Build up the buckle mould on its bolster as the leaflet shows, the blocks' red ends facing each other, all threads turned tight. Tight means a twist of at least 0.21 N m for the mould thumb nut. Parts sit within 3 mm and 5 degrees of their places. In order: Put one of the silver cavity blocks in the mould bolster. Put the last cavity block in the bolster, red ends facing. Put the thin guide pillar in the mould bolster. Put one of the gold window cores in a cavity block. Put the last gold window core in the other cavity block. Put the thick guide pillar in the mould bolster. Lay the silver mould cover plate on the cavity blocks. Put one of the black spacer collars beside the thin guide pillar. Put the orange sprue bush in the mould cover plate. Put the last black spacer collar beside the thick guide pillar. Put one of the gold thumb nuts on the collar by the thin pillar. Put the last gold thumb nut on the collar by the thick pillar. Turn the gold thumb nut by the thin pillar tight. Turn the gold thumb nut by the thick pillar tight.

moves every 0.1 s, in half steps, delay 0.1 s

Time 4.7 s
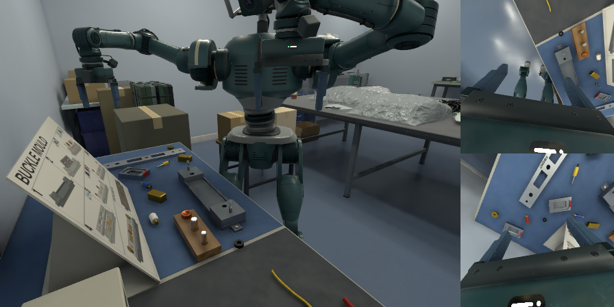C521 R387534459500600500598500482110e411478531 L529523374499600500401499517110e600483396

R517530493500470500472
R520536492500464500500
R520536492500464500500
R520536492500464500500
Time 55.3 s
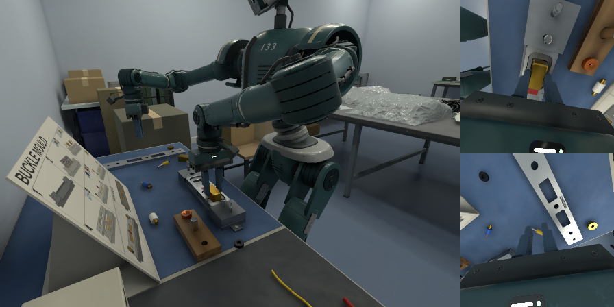C521 R412566470500600500482500598019e440520539 L486585398500600500414500449027e528509339

hold
L500506500500502500500
L500512500
L500512500
hold
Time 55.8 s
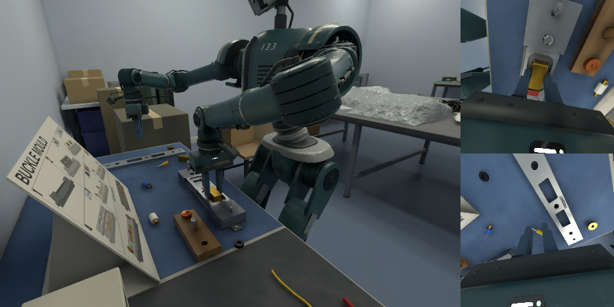C521 R412566470500600500482500598019e440520539 L487587398500600500413500450027e528510339

hold
L500502500
L500504500
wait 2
L500504500500500500510
L500500500
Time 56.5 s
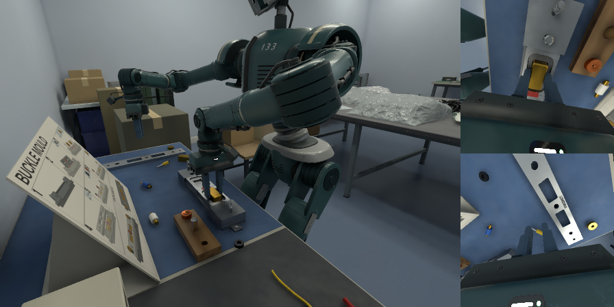C521 R412565470500600500482500598019e440520539 L486587398500600500413500450028e528511339

hold
hold
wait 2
R539510510500512500500 L500480500
R577522518500524500529 L499456498
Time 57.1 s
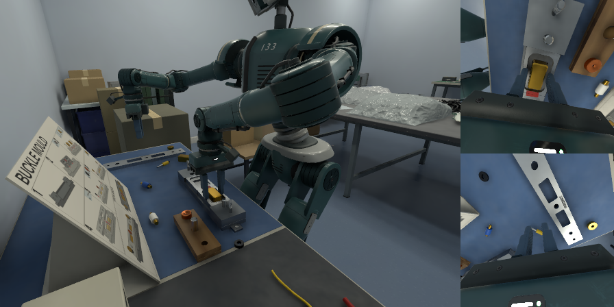C521 R412566470500600500482500598019e440520539 L487587398500600500413500450037e528511339

R592526525500528500500 L500434489
R590526524500528500500 L501428476
R591526521500528500500 L501448445
R591526521500528500500 L503474417
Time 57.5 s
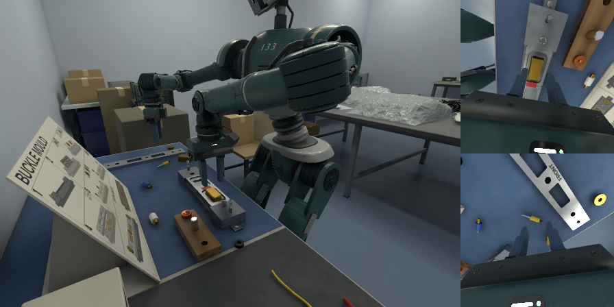C521 R430571475500600500501500600039e445521548 L486574396500600500413500450037e531504337

R592526523500528500500 L502486400
R585524521502526499500 L502488400
R553516513501516497500 L502488400
R517506504499506498500 L502488400e558488489
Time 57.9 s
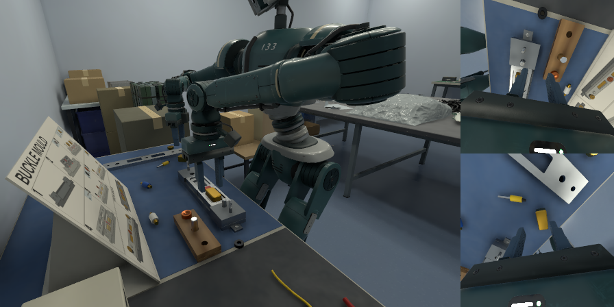C521 R449576479499600500522500598048e450521555 L487570376500600500413500450037e546501331

L503488397e549490493
L503486397e543494495
L502486400
L503490408
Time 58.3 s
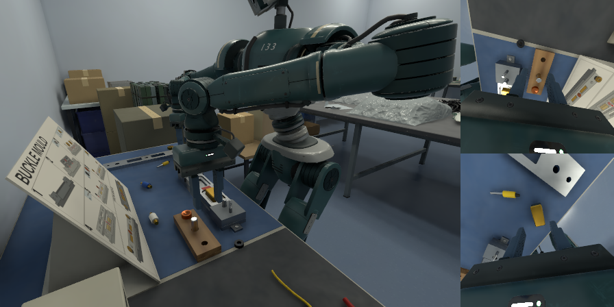C521 R451577480500600500525500597048e450521555 L487567354500600500413500450037e558500329

L502492441
hold
hold
hold
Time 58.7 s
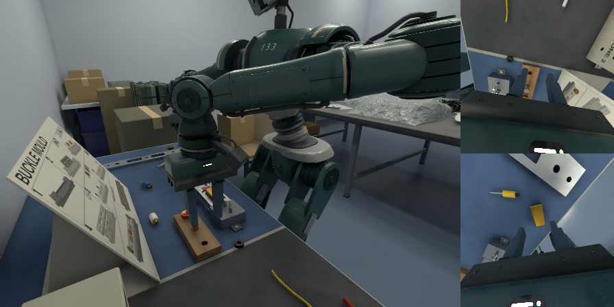C521 R451577480500600500524500597048e450521555 L487565341500600500413500450037e561500329

hold
R499530503
R496558506
R498564505
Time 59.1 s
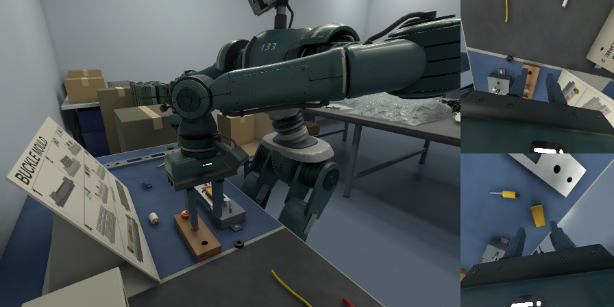C521 R451579480500600500524500597048e451522555 L487565341500600500413500450037e561500329

R498554501
R500538500
R498524501
R500512500
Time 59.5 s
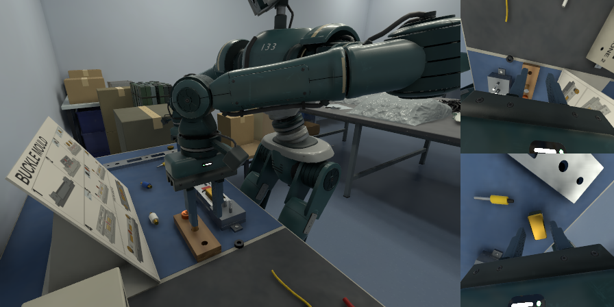C521 R451591481500600500524500597048e452525555 L487565341500600500413500450037e561500329

hold
hold
hold
R498498501500500500460
R498498501500500500460
